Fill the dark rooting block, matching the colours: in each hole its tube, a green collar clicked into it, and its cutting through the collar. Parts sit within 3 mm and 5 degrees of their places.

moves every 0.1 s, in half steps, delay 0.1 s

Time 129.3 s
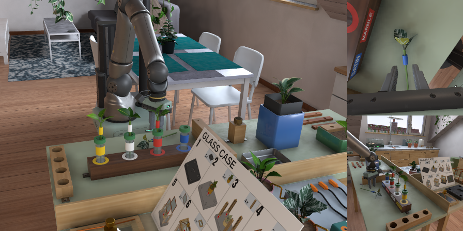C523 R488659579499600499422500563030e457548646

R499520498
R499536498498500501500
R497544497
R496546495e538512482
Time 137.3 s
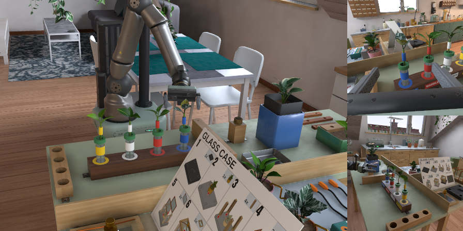C523 R512631573501512401400500499110e466549654

hold
hold
hold
hold
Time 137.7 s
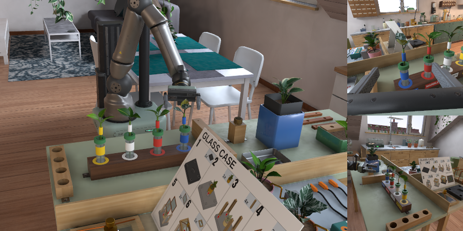C523 R512631572501511401400500499110e466549654

hold
hold
hold
hold
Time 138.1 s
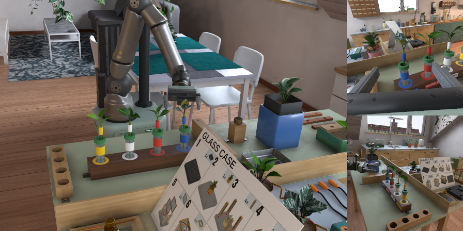C523 R512631572501511401400500499110e466549654

done
